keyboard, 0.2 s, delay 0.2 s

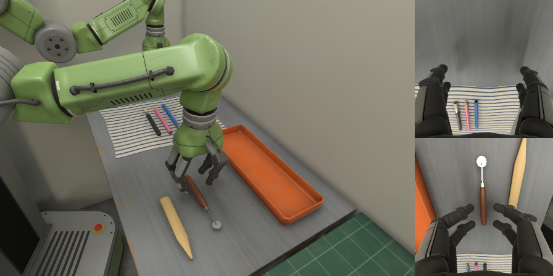R 4 395 366, 0 100 0, -88 0 -48, 34, tips 18 -25 147, 18 25 147, -18 25 147, -18 -25 147. L -153 389 848, 0 100 0, 89 0 46, 126, tips 18 74 147, 18 -74 147, -18 -74 146, -18 74 146. Base. Camera 448, 5 61 79, 100 -7 0

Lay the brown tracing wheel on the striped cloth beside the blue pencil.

R> a1 f22 x9 thumb 0 2 0 index 0 -3 0 middle 0 -3 0 ring 0 3 0
